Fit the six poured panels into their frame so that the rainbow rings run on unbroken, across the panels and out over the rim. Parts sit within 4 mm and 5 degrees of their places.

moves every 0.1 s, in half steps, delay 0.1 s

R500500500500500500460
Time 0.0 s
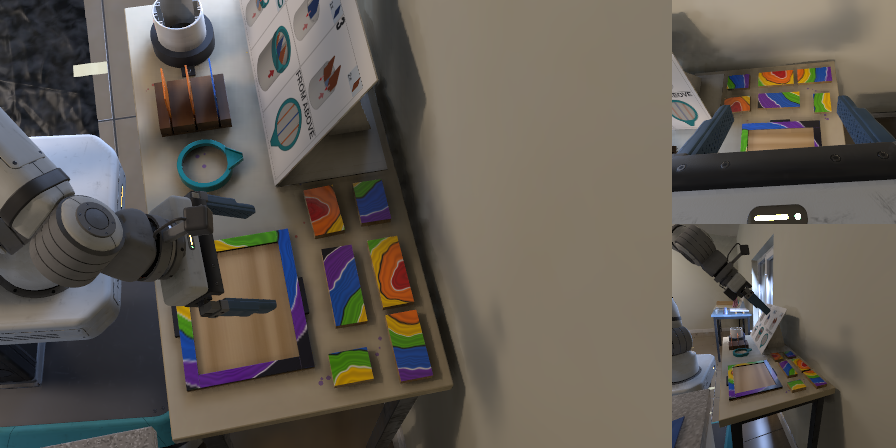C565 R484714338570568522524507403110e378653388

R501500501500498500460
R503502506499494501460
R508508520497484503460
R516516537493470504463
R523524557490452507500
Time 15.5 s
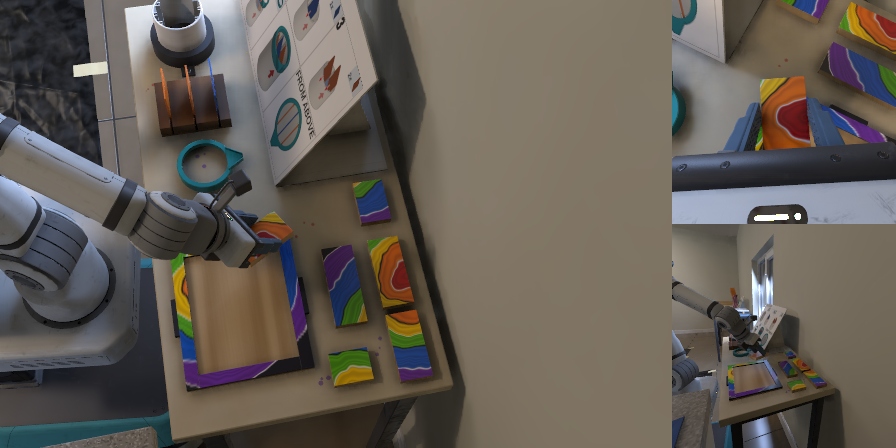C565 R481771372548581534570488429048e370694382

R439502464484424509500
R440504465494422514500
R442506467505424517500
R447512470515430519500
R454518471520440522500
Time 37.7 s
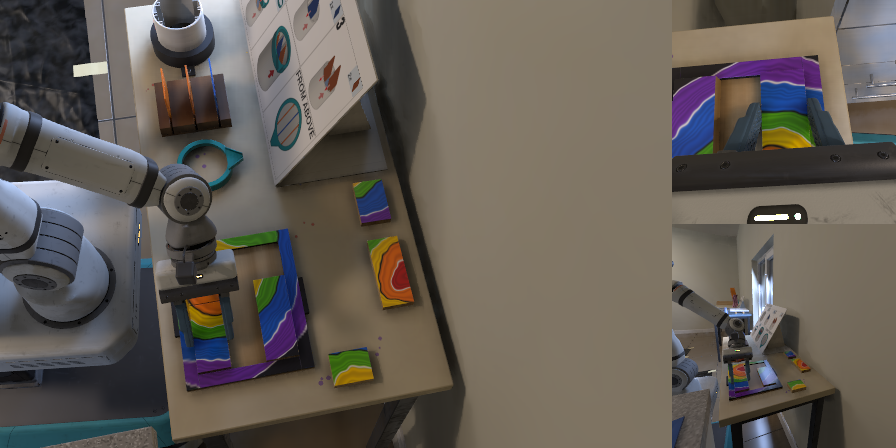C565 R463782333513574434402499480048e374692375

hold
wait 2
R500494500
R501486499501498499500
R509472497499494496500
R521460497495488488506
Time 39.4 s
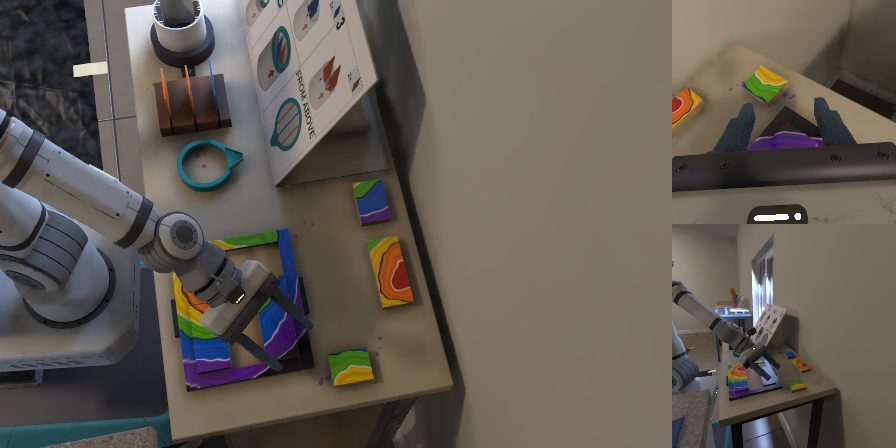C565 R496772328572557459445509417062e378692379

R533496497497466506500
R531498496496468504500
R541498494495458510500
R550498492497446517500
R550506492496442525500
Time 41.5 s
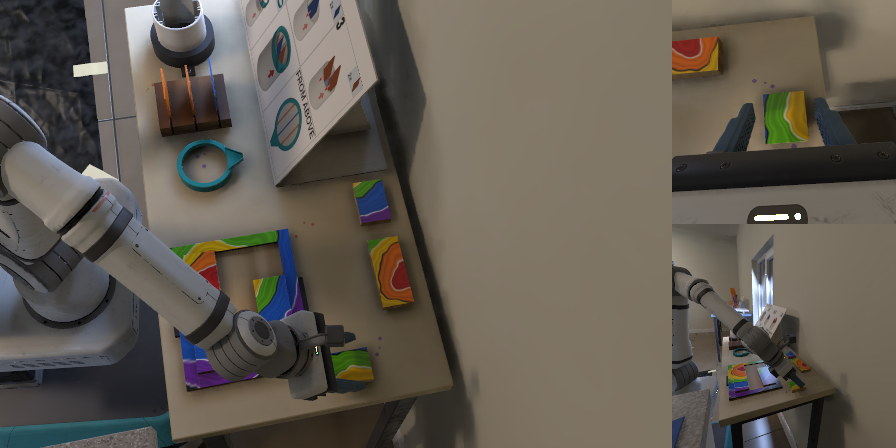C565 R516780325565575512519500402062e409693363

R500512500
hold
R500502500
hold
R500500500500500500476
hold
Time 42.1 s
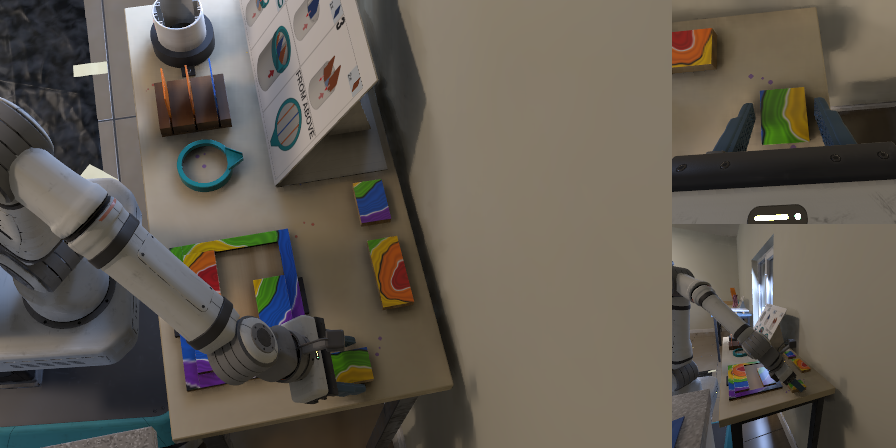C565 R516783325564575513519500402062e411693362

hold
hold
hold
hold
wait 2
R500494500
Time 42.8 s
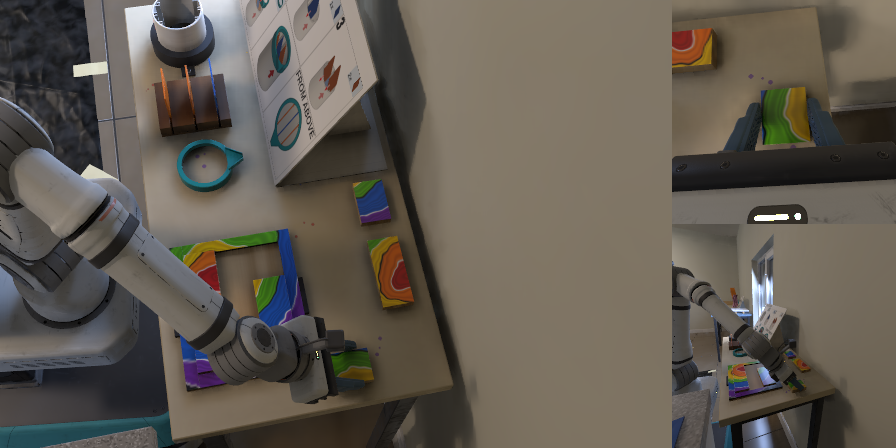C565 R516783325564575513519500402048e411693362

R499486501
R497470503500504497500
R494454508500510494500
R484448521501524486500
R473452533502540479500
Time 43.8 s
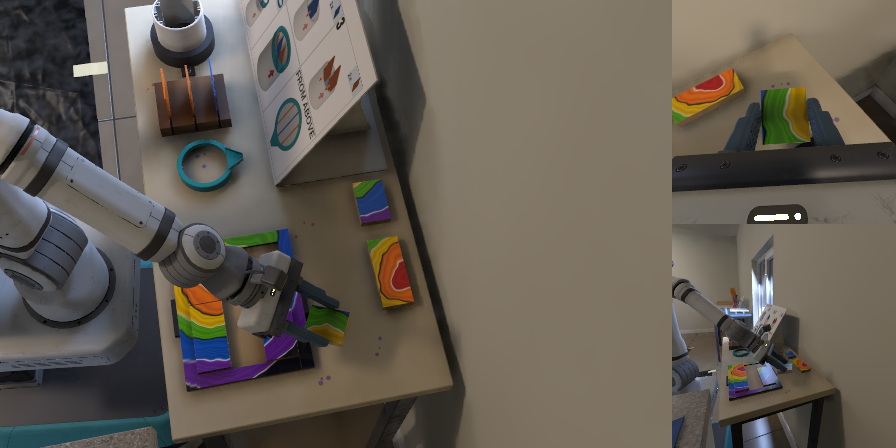C565 R506771337578558478471504404048e385691377

R482500522506522492500
R481500523506522492500
R476500530507526490500
R463500545512538489500
R453500555514550492500
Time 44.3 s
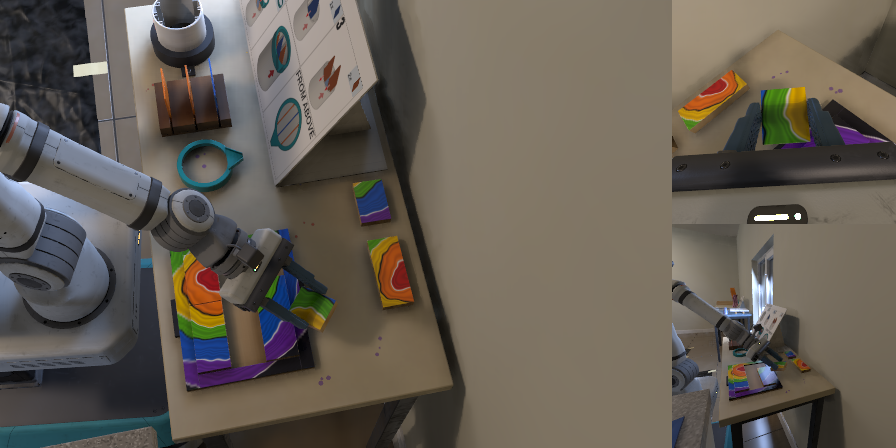C565 R500771344576554464451512414048e377692377

R447502557516556499500
R447504557517558512500
R450506558517560525500
R453510555517560533500
R461516549514558536500
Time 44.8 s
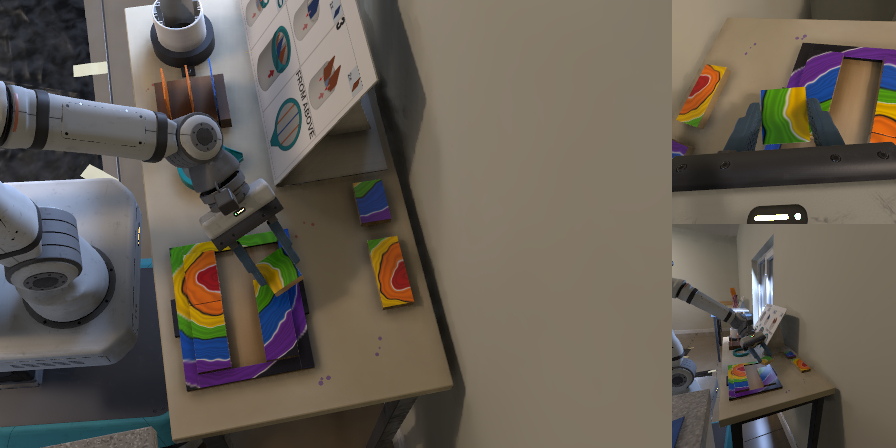C565 R487771358547564440415516450048e378692370

R469518540511548533500
R482520525508534523500
R491516511505518512500
R497512503
R500506500501502501500
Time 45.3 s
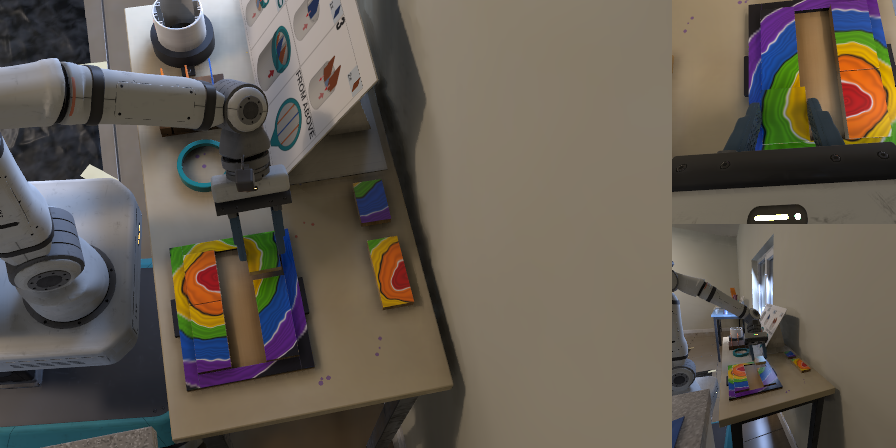C565 R481775365514575436402500479048e394691375

hold
hold
hold
R501502499
R501506499499502501500
R501512499
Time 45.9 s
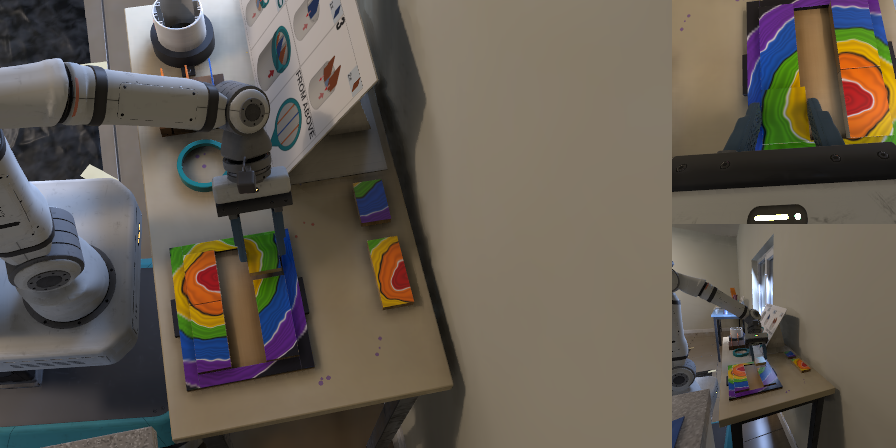C565 R481776365513575436402500480048e395691375

R503514500
R501514499
R502512496
R502510496
R500510497
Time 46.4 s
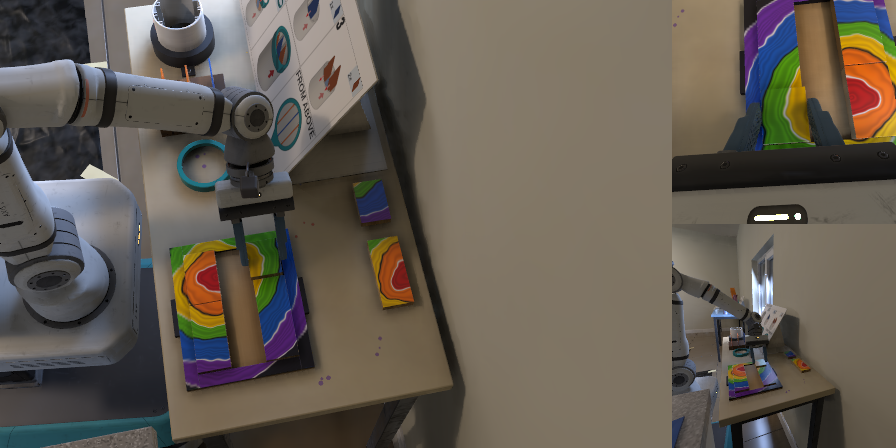C565 R482780364512575435402499481048e397691376

R503508500
R504508502
R504506502
R501506501
hold
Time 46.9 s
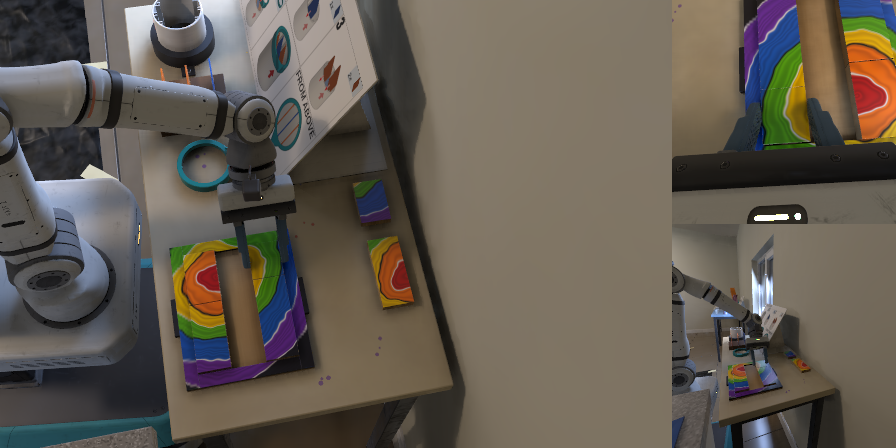C565 R482782365512575435402499481048e399691376

hold
R501502501501500499514
R501502501501500499508
hold
hold
hold
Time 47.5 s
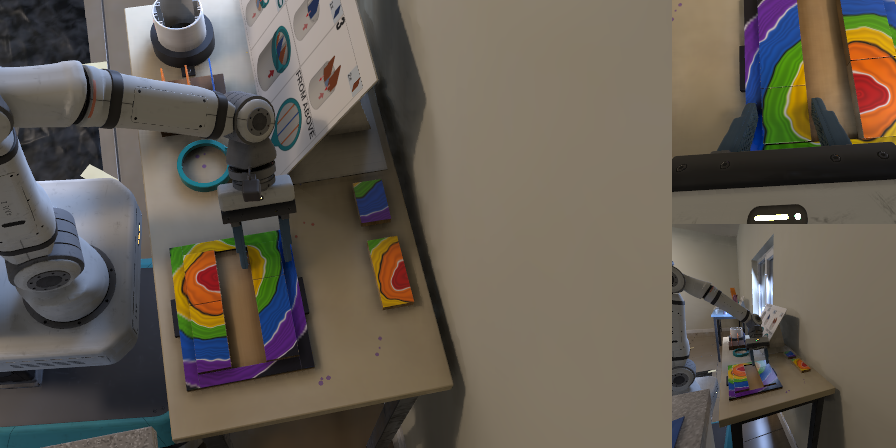C565 R483782365513575435402500481056e399691376

hold
R500494500
R500488500500498500500
R503474500500494497500
R506462503500486494500
R511458509501470486500
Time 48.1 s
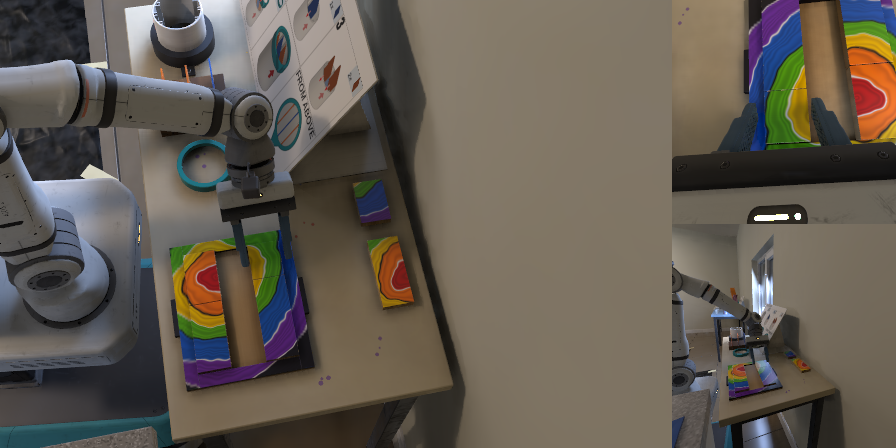C565 R483779365515575436402501478056e397691376

R517466512501454480500
R523480516500440476500
R529490520498432474500
R532496522495430474500
R535498523494428476500
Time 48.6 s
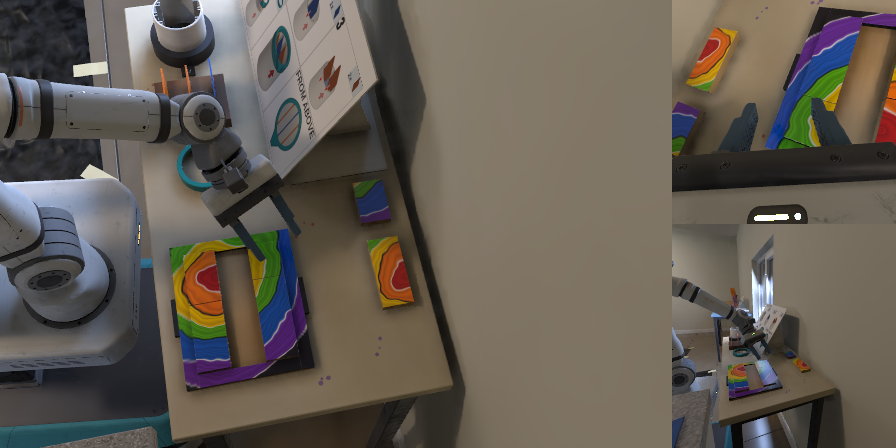C565 R489773369555568452424516437056e380692369

R537500525491428481500
R537500528486428488500
R538500530483428494500
R540500528483426499500
R540500528482426501500
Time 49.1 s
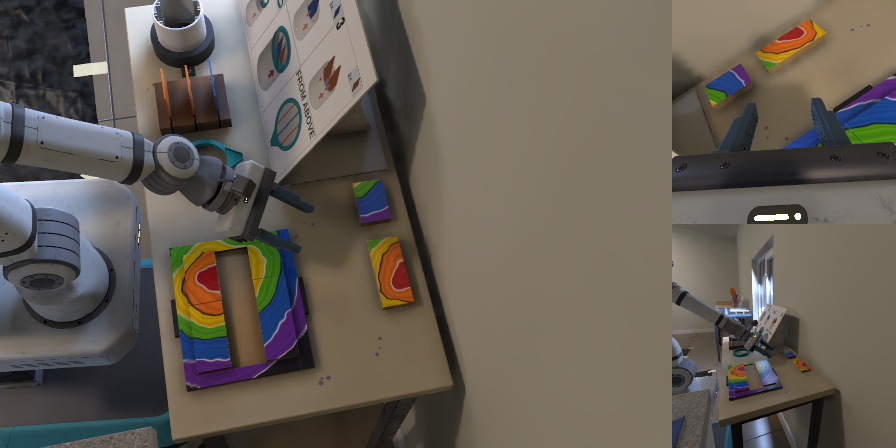C565 R498773376581558490478514403056e370693370

R543498529480426496500
R541500527482426495500
R541498527485426495500
R537498525489426500500
R536500527490424501500
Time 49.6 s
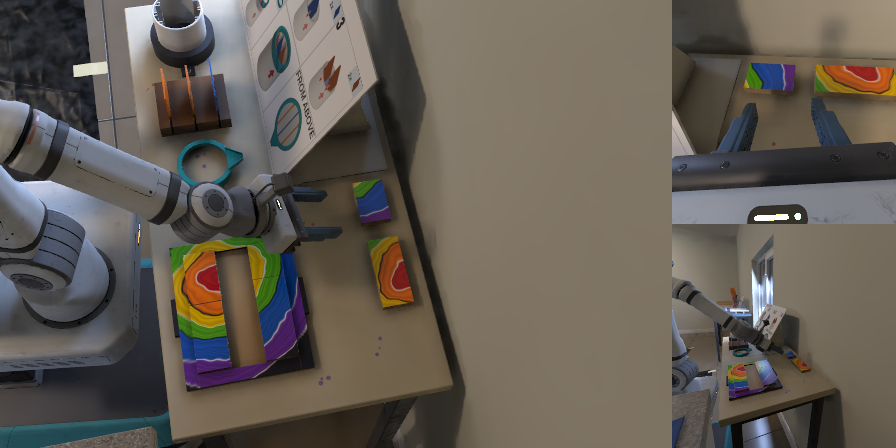C565 R508773383574558533542498409056e383691375

R534500525490424504500
R533500524490424504500
R530500524490424507500
R529502522490424507500
R529502522488424508500
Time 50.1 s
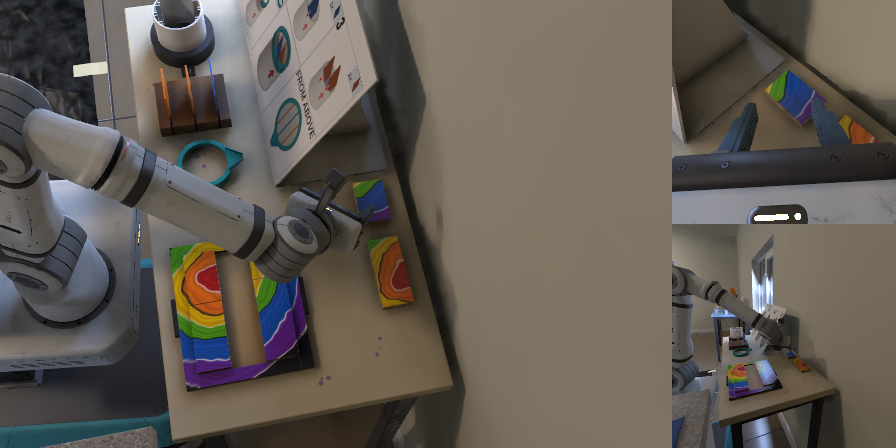C565 R516773388537565566589495455056e410692370

R528502521487426507500
R525504518487434507500
R521508516488444505500
R514510512493460504500
R508510509496476501500
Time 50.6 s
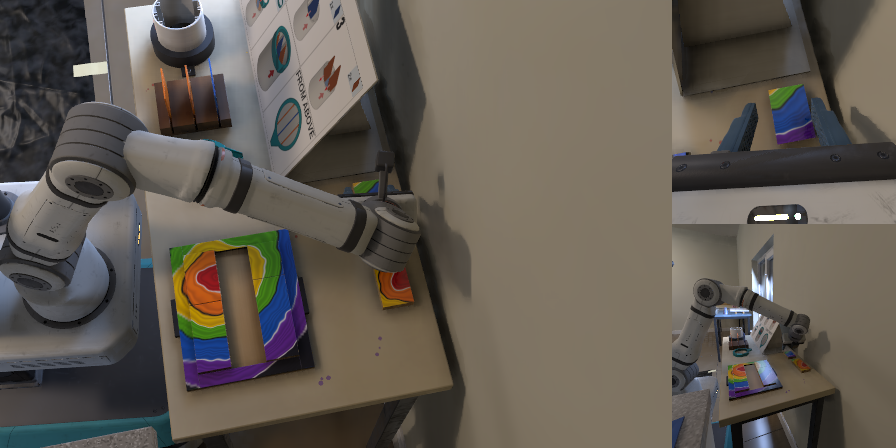C565 R523774393493574567599499511056e437702367

R501506504499490501500
R501504501
R500502500500500500500
R500500500
hold
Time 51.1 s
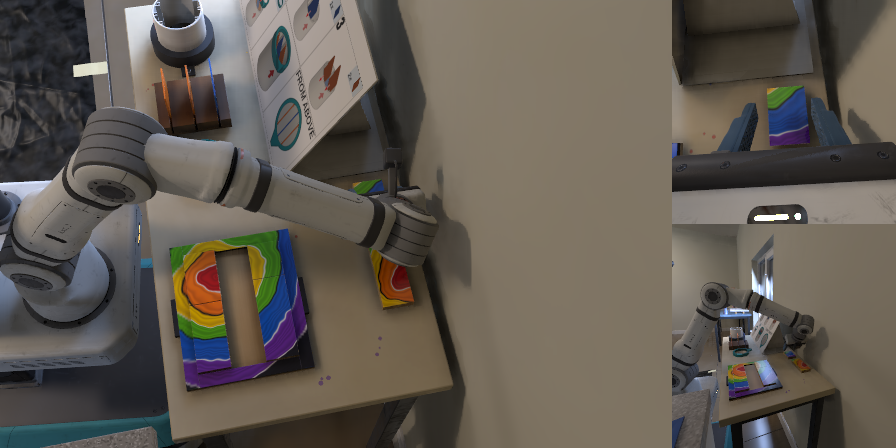C565 R523775393488574566598500518056e443704367

hold
R500502500
R500506503
R501514504
R503522509
R501526507
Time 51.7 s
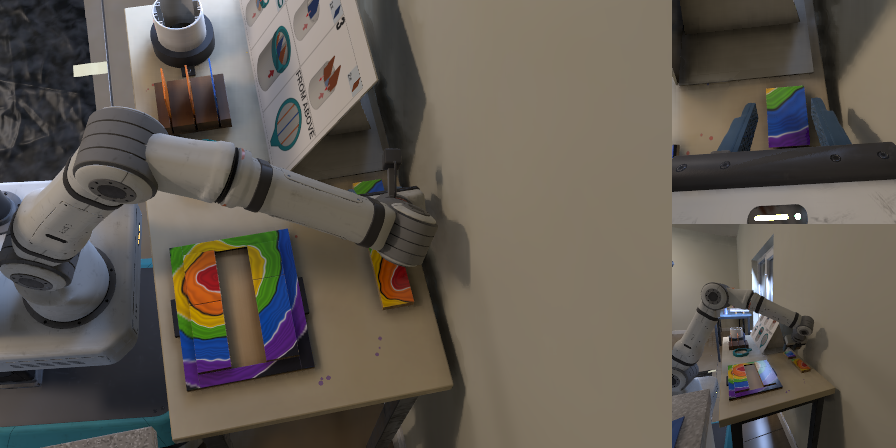C565 R524777394488574566598500518056e443705367

R500526506499498501500
R500518503
R501512501
hold
hold
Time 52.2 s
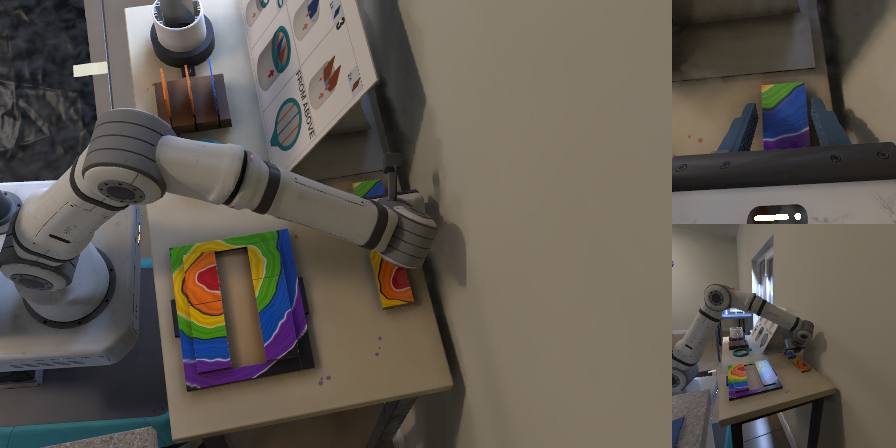C565 R524782395487575565598501519056e445706368

hold
R500498500500500500482
hold
hold
hold
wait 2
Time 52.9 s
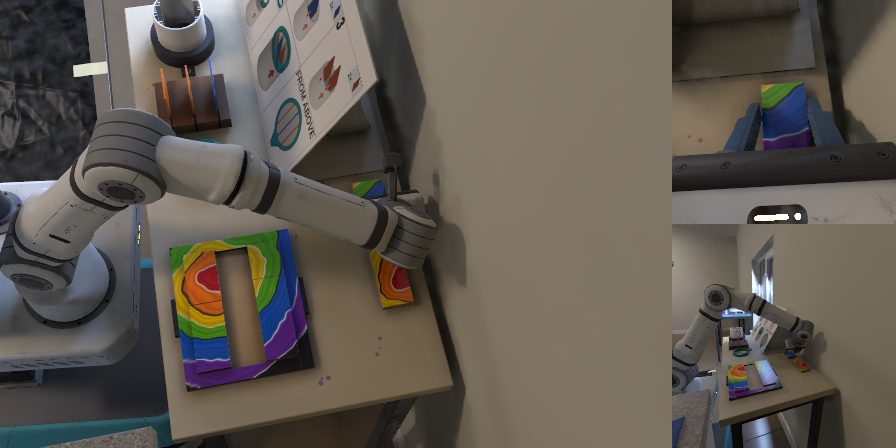C565 R524782395487575565598501519048e445706368

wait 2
R500496500
R499488499
R496470496
R488454487500500497500
R472450466497498494500
R455456443497496491500
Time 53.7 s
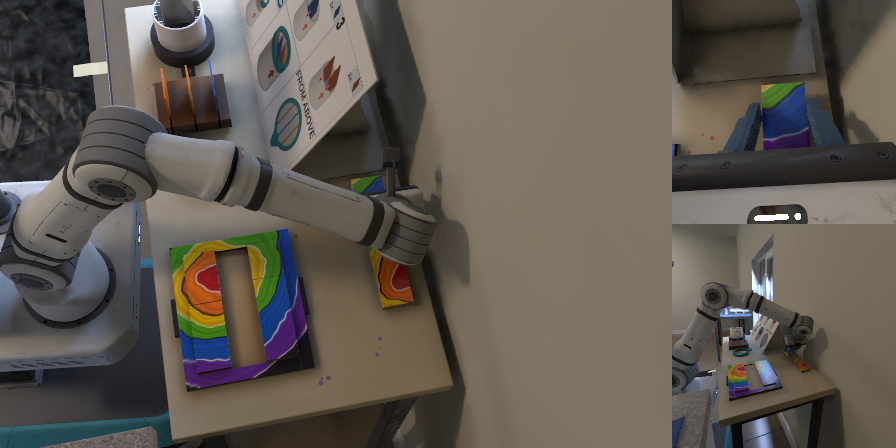C565 R522776393488575565598499519048e443704367

R437472420496494490500
R426488405495494491500
R418496399494496497500
R418500396496496501500
R416502395497498503500
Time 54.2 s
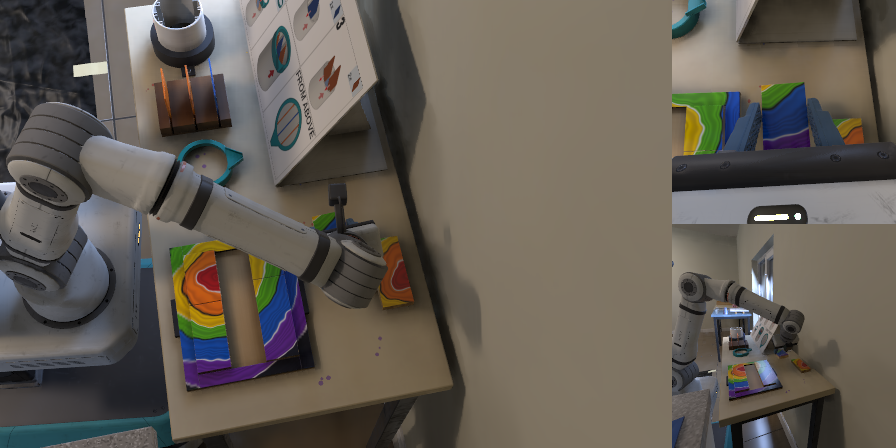C565 R505771372490578562597494523048e427698363

R416502395498498504500
R418502396501500507500
R419504398503502509500
R424508407504504510500
R434512420505504509500
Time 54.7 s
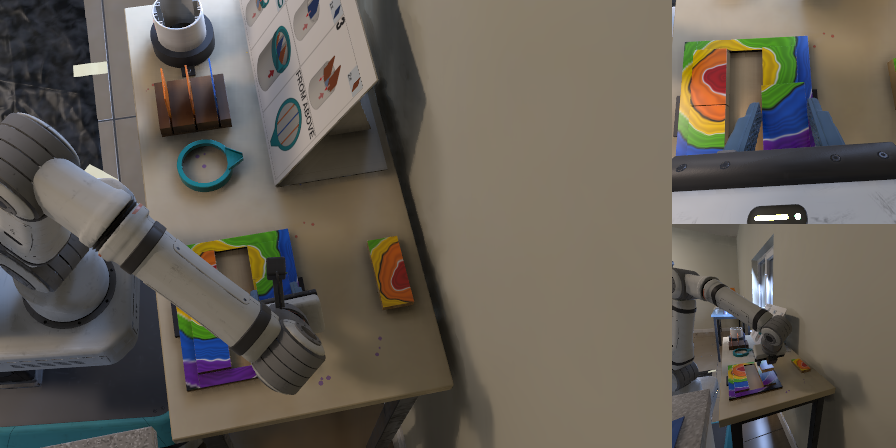C565 R484771347488576564598497522048e418695358

R454516442
R473516462
R488512484
R496508496
R499504499
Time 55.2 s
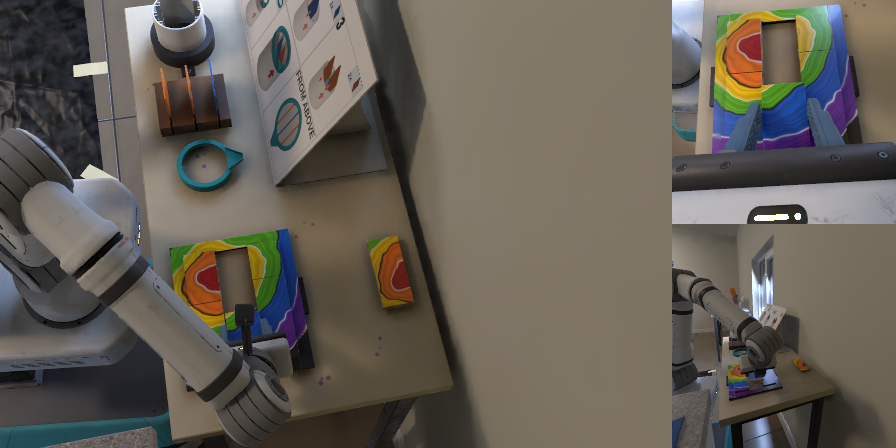C565 R475774336487575565598500520048e417696353

hold
hold
hold
R499504501501500501500
R497508503
R497510503
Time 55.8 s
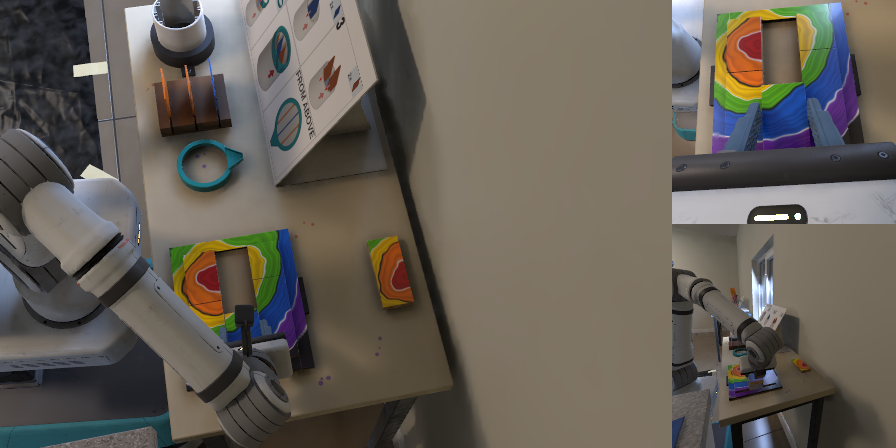C565 R475775336486574565598500520048e417696353

R499508501
R499508501
R500508500
R500508500
R500508500
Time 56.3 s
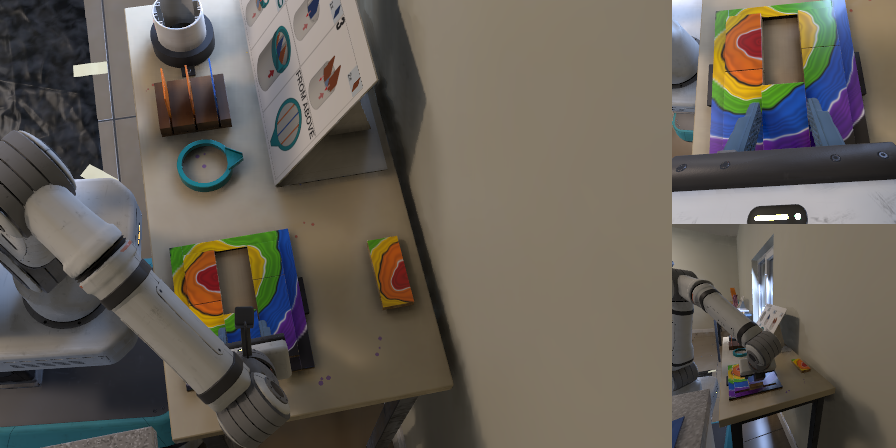C565 R475777336486574566598500520048e418696353

R500506500
R500506500
R500506500
R499506499
R502506496
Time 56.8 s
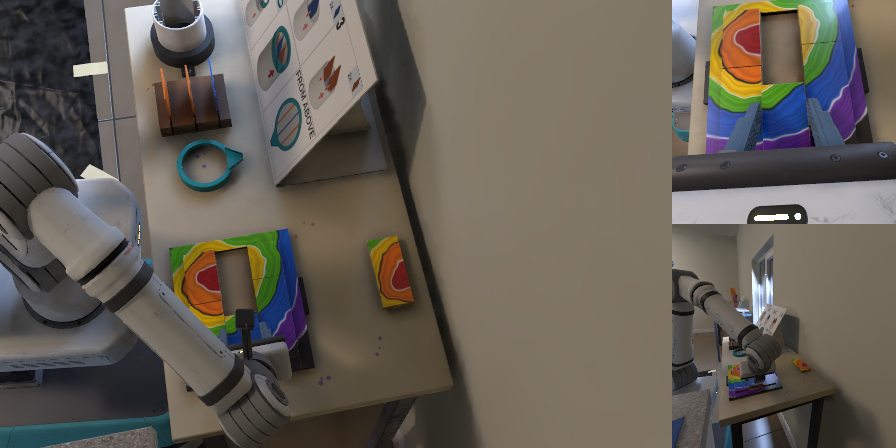C565 R475779336486574566598500520048e418697352

R502506493
hold
hold
hold
R500500500500500500514
R500500500500500500508
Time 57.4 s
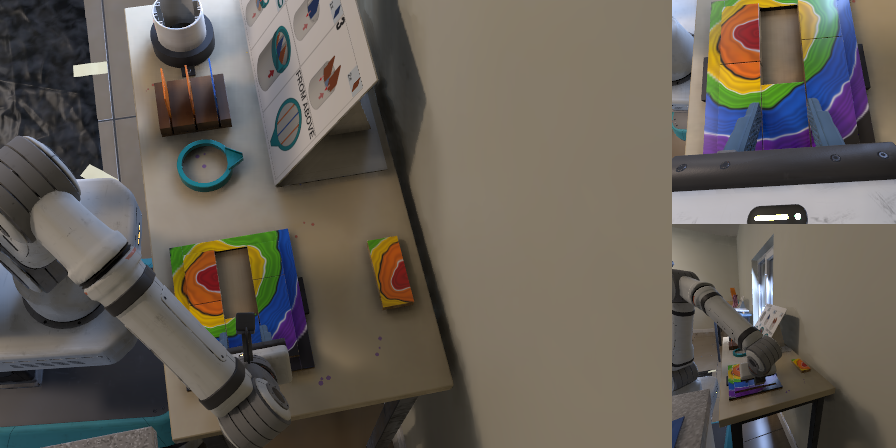C565 R475780336486574566598500520048e419697351

hold
hold
hold
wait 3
R500496500
R501490501
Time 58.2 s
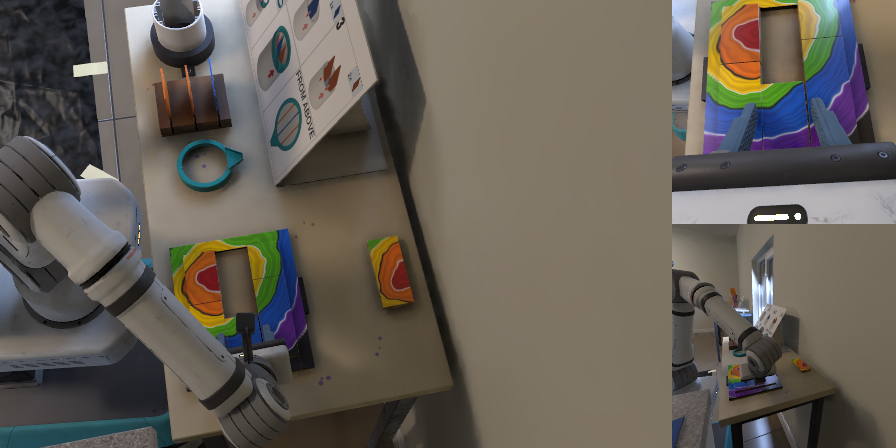C565 R475780336486574566598500520056e419697351

R510476505
R522466509499500499500
R547468519496498496500
R571474530493498493500
R593486539495498494500
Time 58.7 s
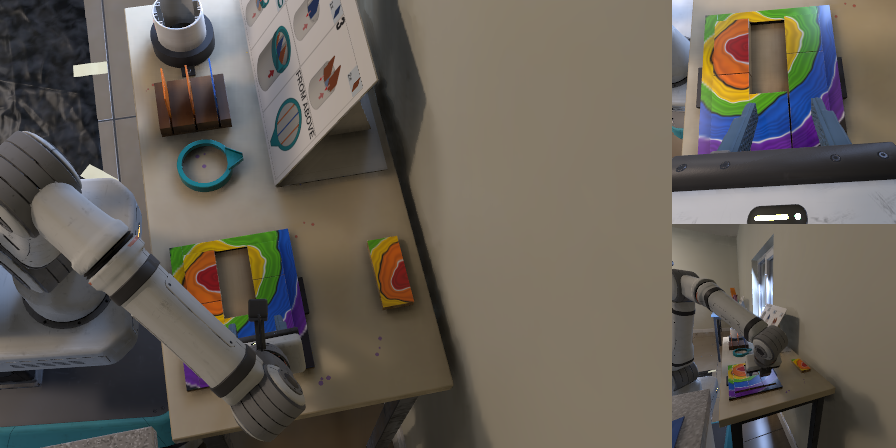C565 R482774338487576564598499521056e419697353

R603494544
R610500545501500501500
R610500545
R610500545501502501500
R607502545501504501500
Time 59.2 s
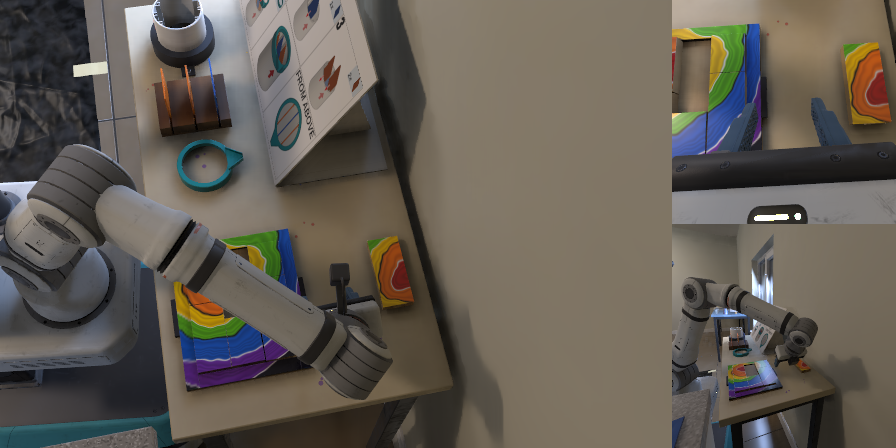C565 R508773348487577563598499522056e434702352

R602506542504504502500
R589508537504506502500
R564510525
R536510516
R517508506
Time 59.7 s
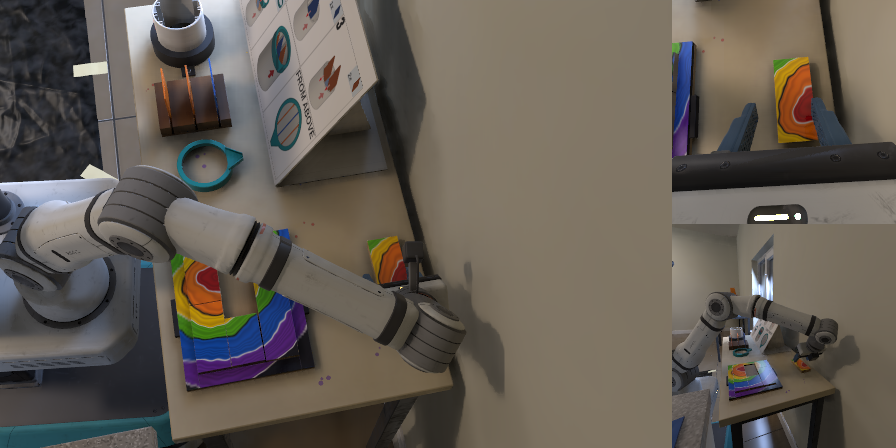C565 R530774357487576564598501519056e451712352

hold
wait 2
R500500500
hold
R498504504
R498508510
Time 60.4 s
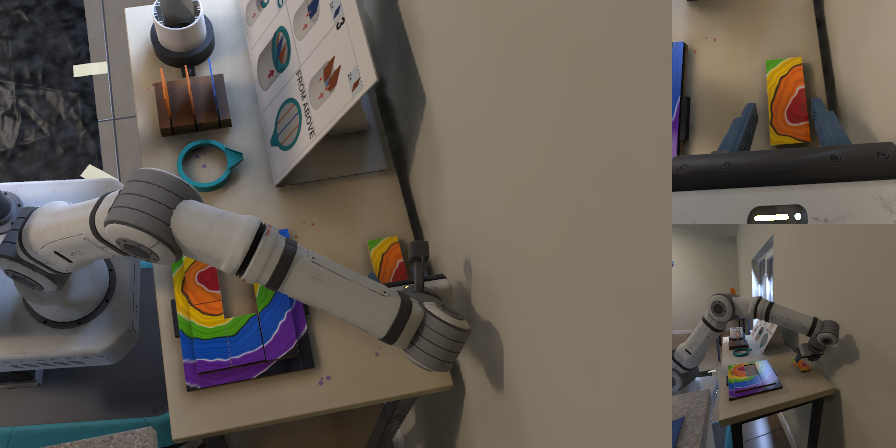C565 R531775358488575564598500519056e452714352

R498514521
R499520531500498500500
R497524530
R499526523
R498520510
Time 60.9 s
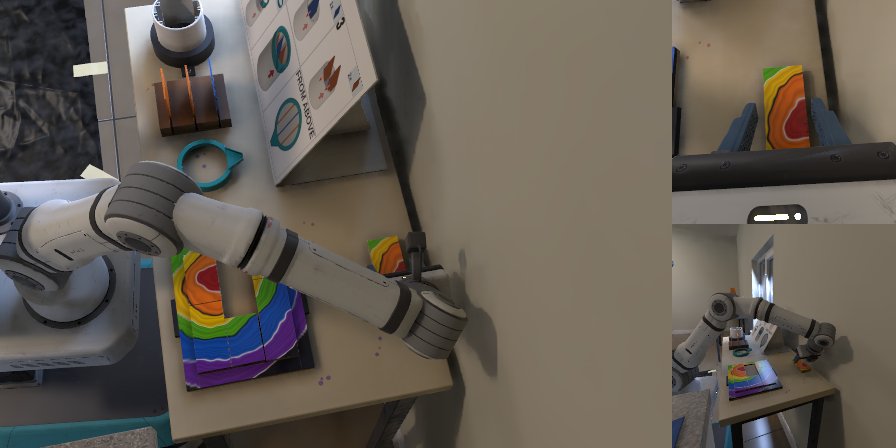C565 R531779363487575564598500520056e452713354

R498512504
hold
R500500500
R500500500500500500482
hold
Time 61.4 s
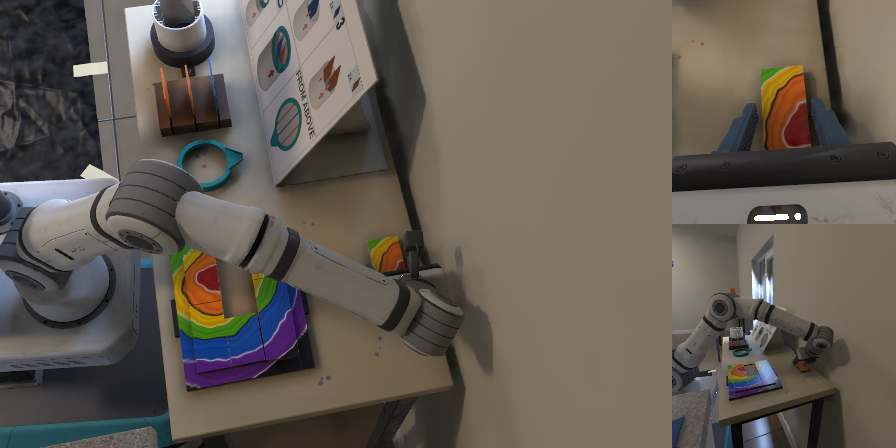C565 R530782364487575564598500519056e453713354

hold
hold
hold
hold
R500494500
R500486500
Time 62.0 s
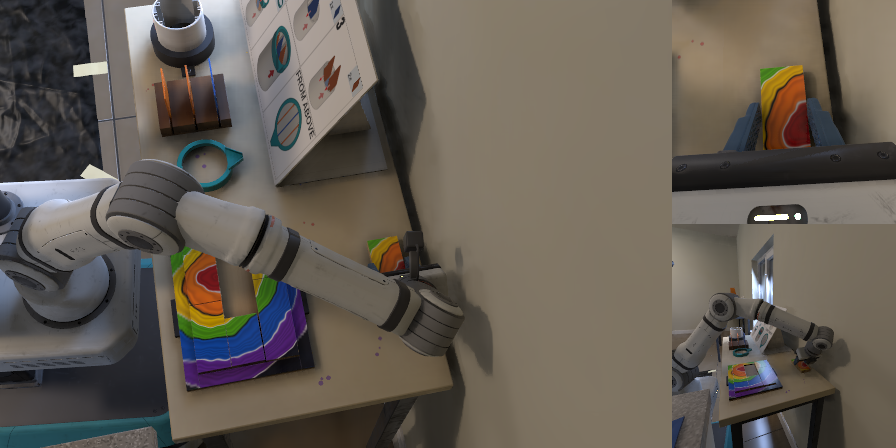C565 R530782364487575564598500519048e453713354

R497470500501502499500
R496456498501508499500
R490450498504522496500
R485456498509536492500
R475470496512550489500
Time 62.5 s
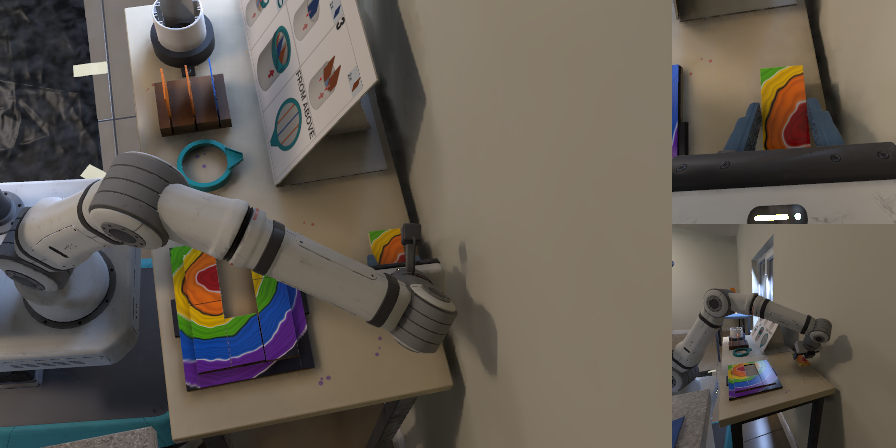C565 R529774364495574567600498510048e448710355

R473484495510562488500
R470494495510570488500
R465498494510574488500
R462500494510576488500
R461498493508578488500
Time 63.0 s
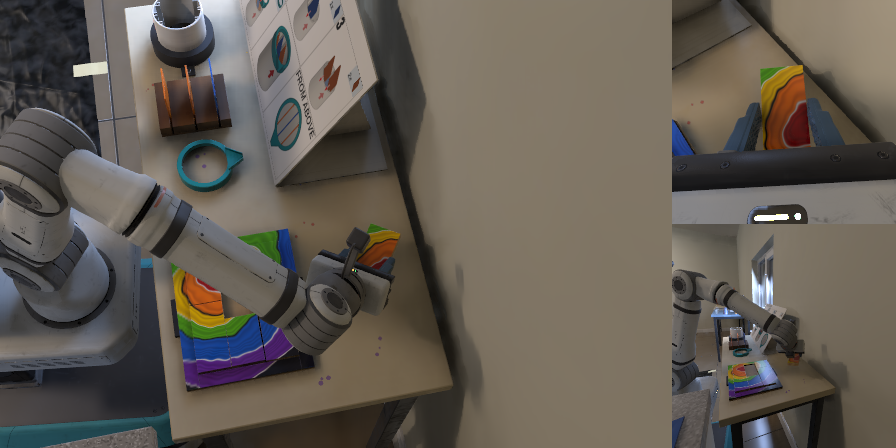C565 R522771363542566563588489453048e423696360

R461498493507578490500
R456498494509578492500
R454500494513578493500
R449500492513578496500
R448500491516578499500
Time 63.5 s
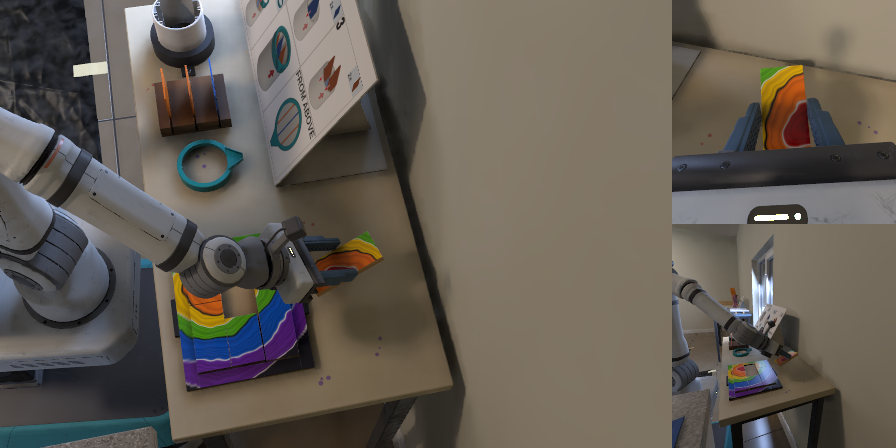C565 R511771362578557525537490408048e392691374

R447498492515574502500
R456500494514556501500
R470502495508538500500
R479504495507526499500
R483498497506524497500
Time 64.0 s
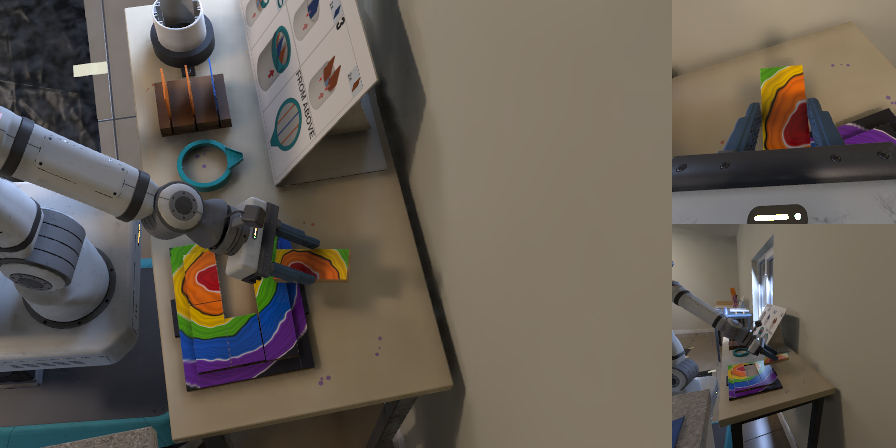C565 R500771360582557490488501401048e372693377

R482498498507524496500
R480500496507526496500
R465500494511540498500
R449500492517558501500
R435502492521570505500
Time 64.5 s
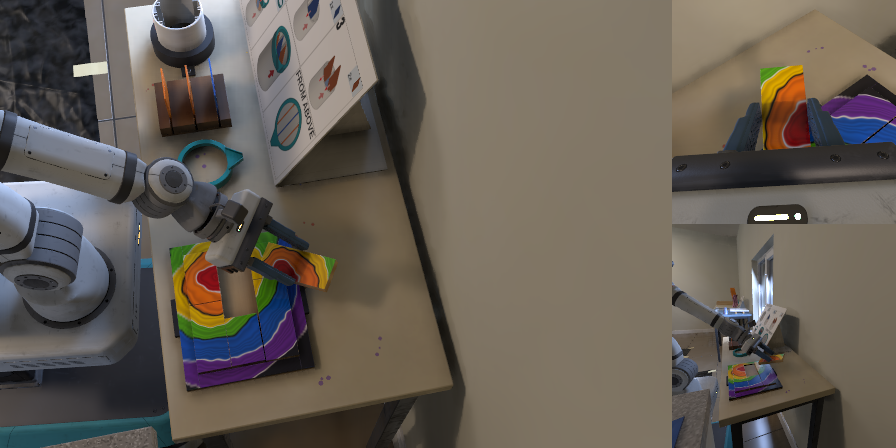C565 R494770359578556472461509408048e366694374

R432504492521574511500
R434504490518576519500
R435506492513576526500
R442510494510572529500
R452514495509562527500
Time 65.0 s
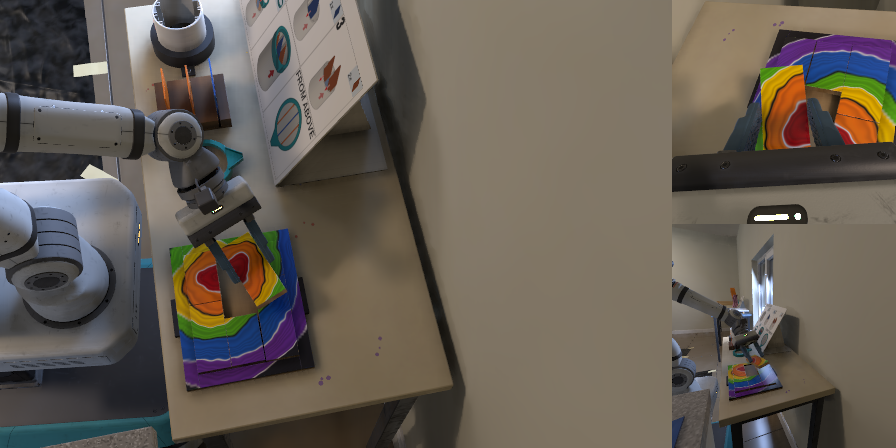C565 R477771357541570441413511452048e369693368

R469516496505546520500
R480516496502528514500
R490512498501514507500
R497506500
R501502499
